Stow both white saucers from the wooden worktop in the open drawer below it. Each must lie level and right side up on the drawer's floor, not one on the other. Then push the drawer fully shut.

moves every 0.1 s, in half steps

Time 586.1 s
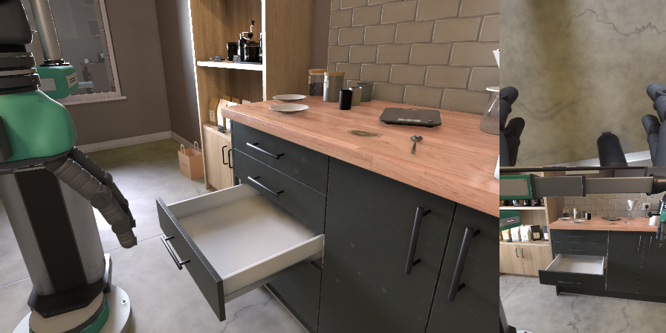C521 R452545312500600500593500536126t518426647i518574647m482574647r482426647e436484332

hold
Rt500498499i500503499m500503499r500497499
Rt500490495i500510495m500510495r500490495
Rt500481488i500520489m500520489r500480489
Rt500476482i500524484m500524484r500476484
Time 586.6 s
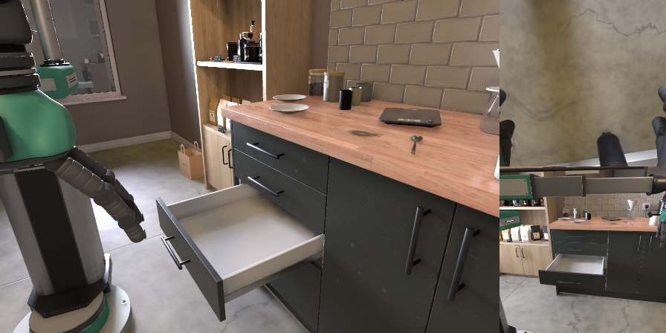C521 R452545312500600500593500536126t518412639i518587640m482587640r482413640e436484332

Ri500519486m500519486r500481486
Ri500511491m500511491r500489491
hold
hold
R501500502t500501500i500499501m500499501r500501501
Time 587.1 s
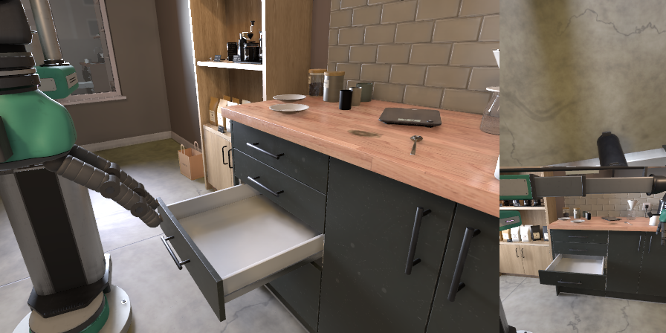C521 R452545312500600500593500536126t518399627i518601629m482601629r482399629e436484332

R502500510497498499500t500505504i500494504m500494504r500506504
R505500522495496498500
R512498545490492496500t500503503i500496503m500496503r500504503
R519498566484488494500t500509506i500488508m500488508r500512508
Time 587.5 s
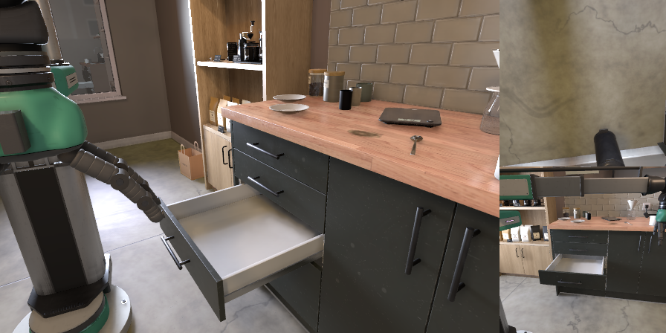C521 R453545318502600496592500539126t518404631i518596633m482596633r482404633e436484339

R521496587484484492500t500503502i500496502m500496502r500504502
R525494600483482490500t500506504i500491505m500491505r500509505
R527494606483482490500t500496498i500506496m500506496r500494496
R527492606484482492500i500506496m500506496r500494496
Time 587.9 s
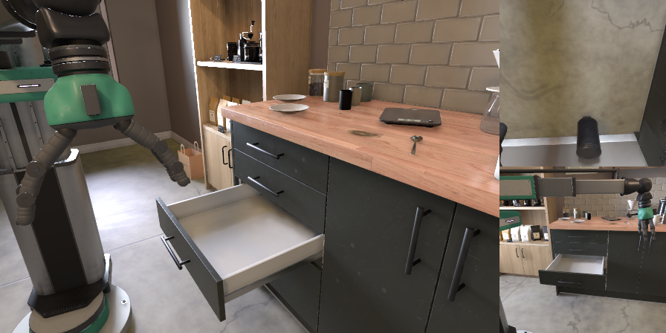C521 R459544338510598483586500551126t518409635i518589637m482589637r482411637e435484366

R528492603485480491500t500496497
R529492605490480491500
R529492605490482491500
R529492605490482491500
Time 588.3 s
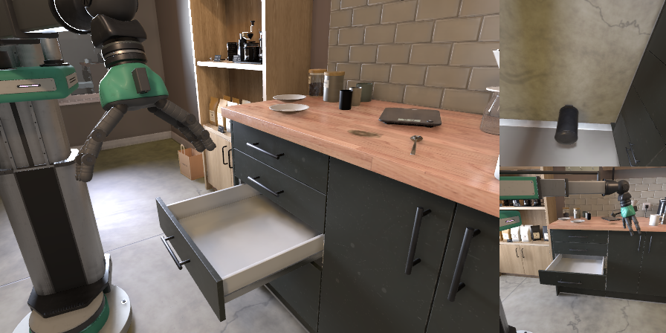C521 R465543359518596476579500561126t518405632i518595633m482595633r482405633e434484391

R529492605492480492500
R528494603494480492500
R528494603495480493500
R528494603495480493500
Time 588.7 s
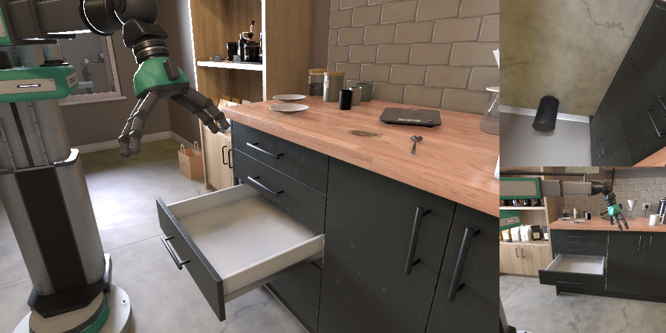C521 R472541385528592474568500574126t518405632i518595633m482595633r482405633e434484413

R530492602495480493500
R530494602495482493500
R530494602497482493500
R531494604498480494500
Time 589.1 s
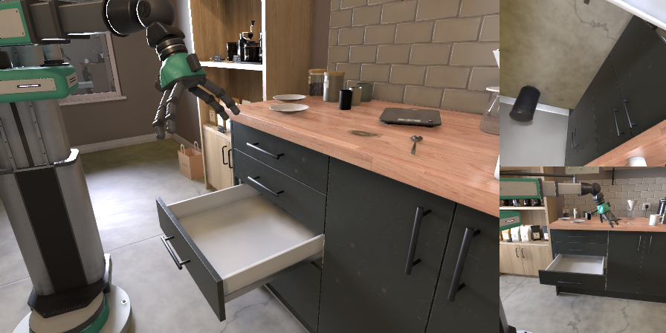C521 R480539408536590475556501583126t518405632i518595633m482595633r482405633e434484433

R529494605498480494500
R530494602500480494500
R529496601500480496500
R532496602498480496500
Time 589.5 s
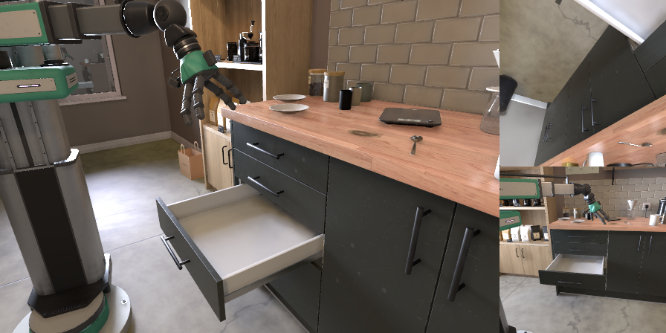C521 R486538431543588479543500590126t518405632i518595633m482595633r482405633e436484451

R533496603498482496500
R532496602500482496500
R532496602500480496500
R532498602501480497500
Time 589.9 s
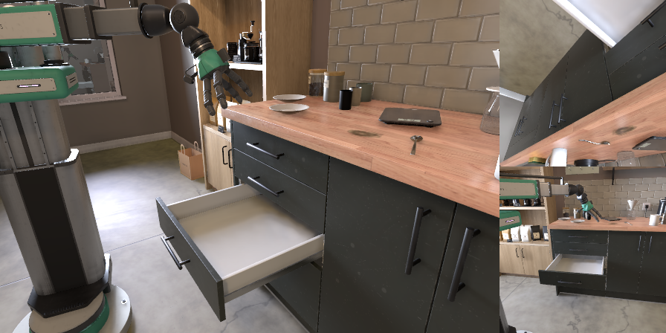C521 R494537454548586485530500595126t518405632i518595633m482595633r482405633e439484467

R533498603501480497500
R534498601501480497500
R534498601499482498500
R536498602499482498500
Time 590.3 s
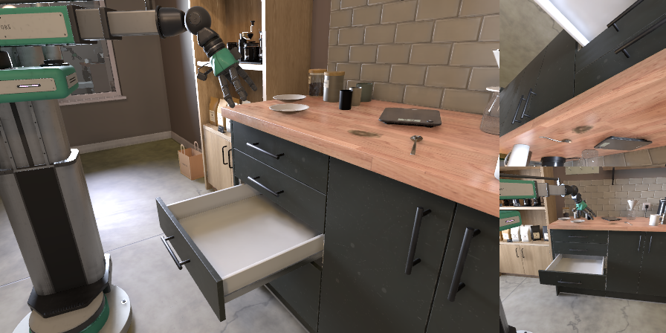C521 R501536477551586491516501599126t518405632i518595633m482595633r482405633e445484483

R536498602502480499500
R536500600502480499500
R536500600502482499500
R538500601500482500500
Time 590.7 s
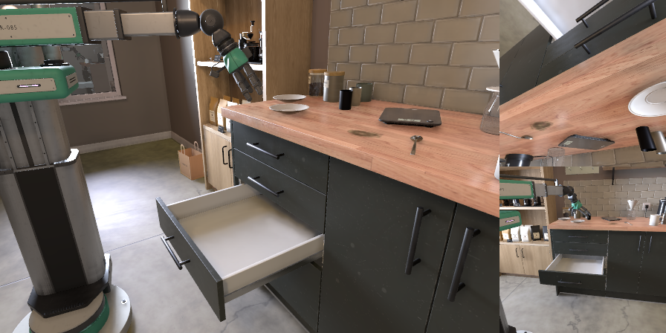C521 R509536500552585499501500600126t518405632i518595633m482595633r482405633e452484498

R540500600500482500500
R541500598501482502500
R543502597501482502500
R546502594501482502500
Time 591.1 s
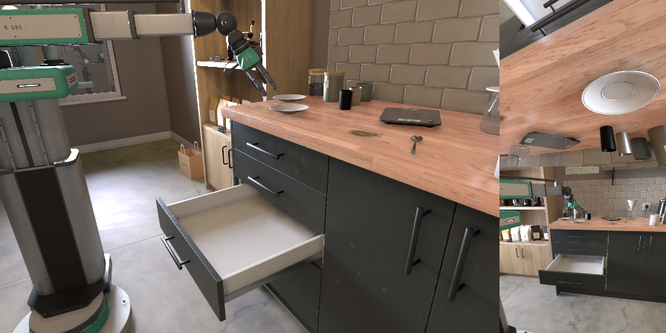C521 R519536522551586506488501599126t518405632i518595633m482595633r482405633e463484514

R546502578501486502500
R541502561501488502500
R531502539
R522500521501496502500
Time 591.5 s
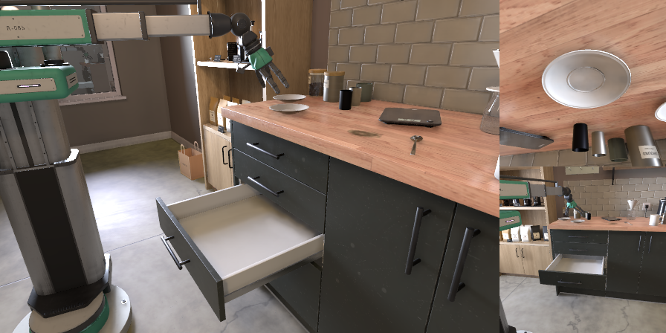C521 R528537536549587510479500598126t518405632i518595633m482595633r482405633e473484525

R511500506
hold
hold
hold
R500500500
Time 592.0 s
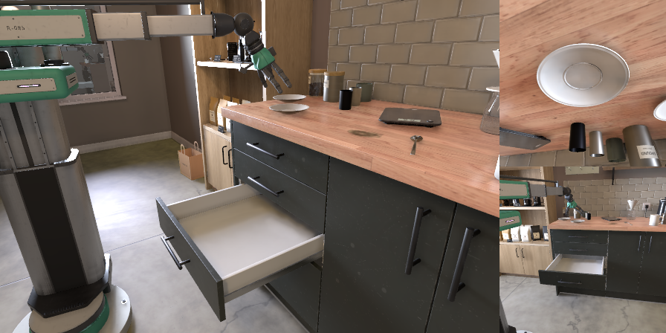C521 R529537537549587511478500598126t518405632i518595633m482595633r482405633e475484525

R500510500e500510500
R500526500e500526500
R500542500e503538501
R500550500e503544503
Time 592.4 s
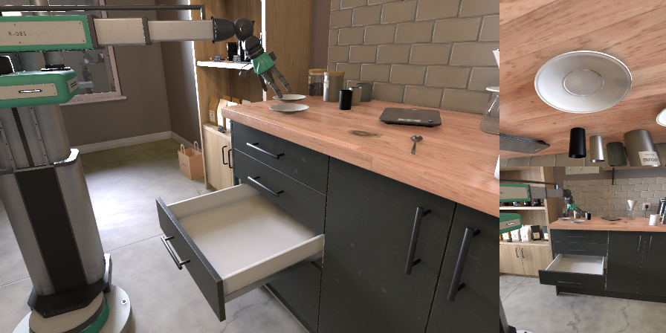C521 R529542537548587511478500598126t518405632i518595633m482595633r482405633e475489525

R500550500e503544501
R500542500e498544501
R500528500e496530500
hold
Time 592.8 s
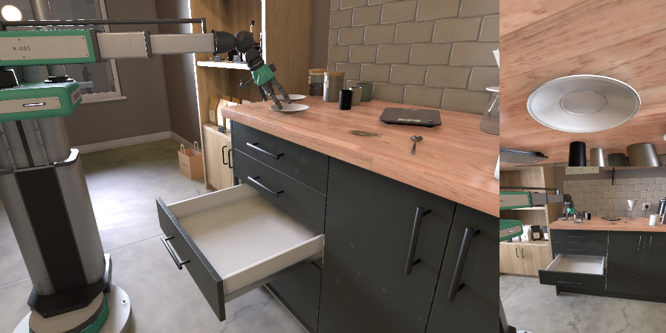C521 R529551537549587511478500598126t518405632i518595633m482595633r482405633e475498525

hold
hold
hold
R504502500
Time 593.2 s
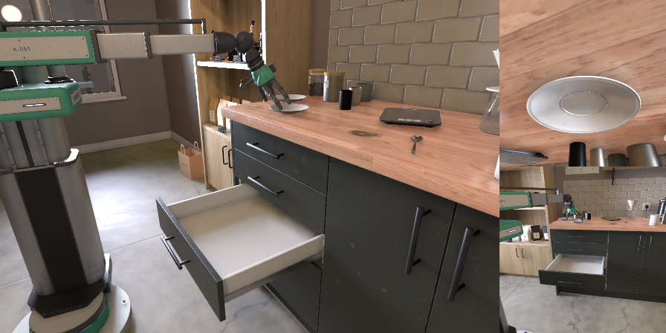C521 R529551537549587511478500598126t518405632i518595633m482595633r482405633e475498525

R510504502499500503500
R518508506499500507500
R523510508498500512500
R529512507497500514500
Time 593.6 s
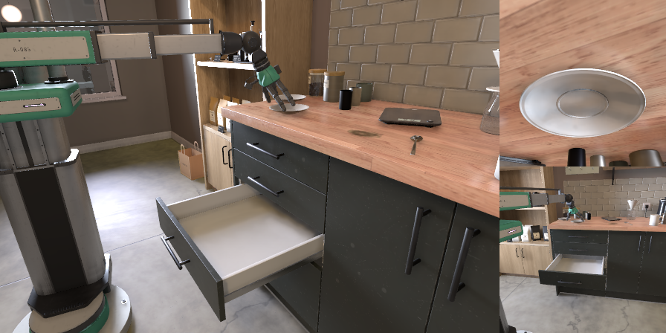C521 R533553538543590510478500598126t518405632i518595633m482595633r482405633e481498526

R531514507495500519500
R529516507494500522500
R527516508494500522500
R521516504496500521500
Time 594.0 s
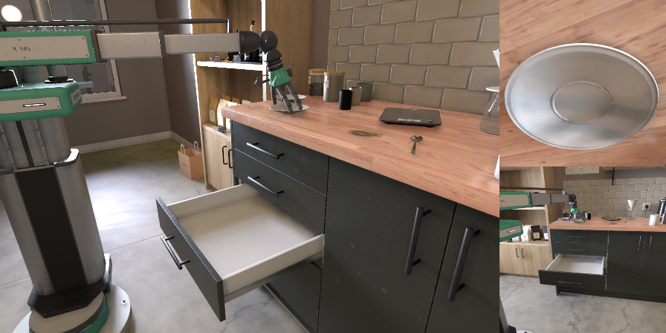C521 R538556540530595506478500598126t518405632i518595633m482595633r482405633e495497530

R516512502495502519500
R510508502496500517500
R505504502496500512500
R503504501499500507500
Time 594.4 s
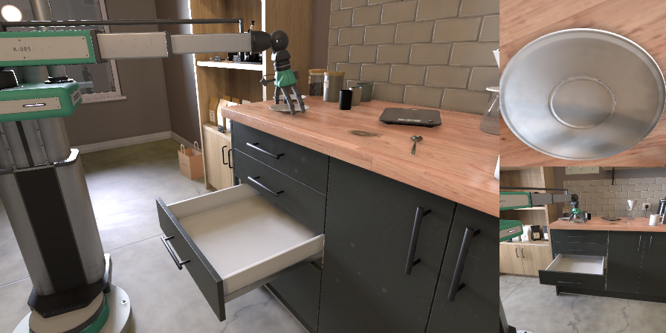C521 R541558540517598503479500598126t518405632i518595633m482595633r482405633e505498532

R503502501500500504500
hold
hold
hold
Rt500508507i500492506m500492506r500508506
